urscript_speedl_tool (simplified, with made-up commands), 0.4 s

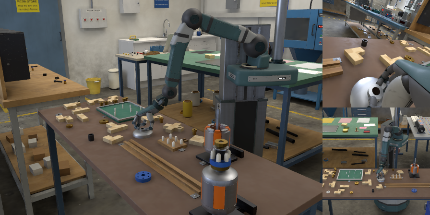R -103 549 1398, -12 93 -36, -95 0 32, 14, tips 17 26 107, 18 66 108, 6 44 66. Base. Camera 569, -1 29 96, 100 2 0

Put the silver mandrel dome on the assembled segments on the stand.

speedl(in_tool([0.028, -0.007, -0.062, 0.01, 0.00, -0.02]), a=5)
rq_move(255)
set_thumb([0.000, 0.000, 0.000])
set_index([-0.001, -0.003, 0.000])
set_middle([0.000, 0.003, -0.008])
set_base([0.000, 0.000, 0.000])
